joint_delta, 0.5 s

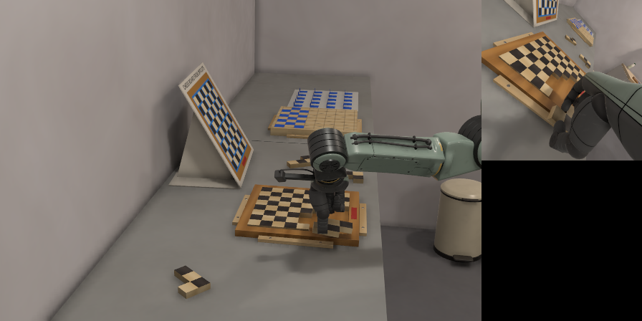R joints -50 10 87 -36 -111 98, 435 243 54, -7 -5 -100, 52 -85 1, 12, tips 23 34 129, 24 77 131, 8 54 76, -13 51 67. Torso joints 826. Base. Camera -224 1290 660, 62 -71 -34, -75 -66 0

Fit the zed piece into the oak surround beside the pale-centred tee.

R625428585488505359488t501516493i503485492m500500500r500499501 B500500500
